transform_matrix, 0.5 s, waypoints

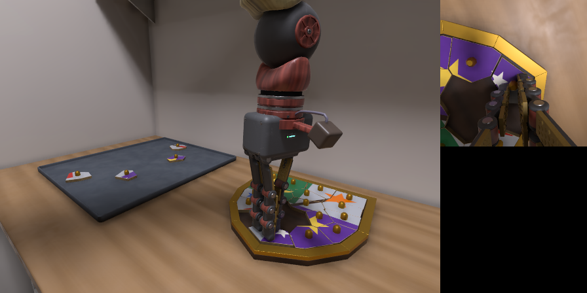R 456 -411 39, -1 0 -100, -80 60 1, 11. Base. Camera 127 -460 265, 88 37 -29, 39 -92 1
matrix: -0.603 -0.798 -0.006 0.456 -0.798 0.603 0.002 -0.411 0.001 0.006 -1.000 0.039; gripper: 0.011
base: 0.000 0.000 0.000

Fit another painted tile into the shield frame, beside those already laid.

matrix: -0.603 -0.798 -0.006 0.453 -0.798 0.603 0.002 -0.412 0.002 0.006 -1.000 0.037; gripper: 0.024
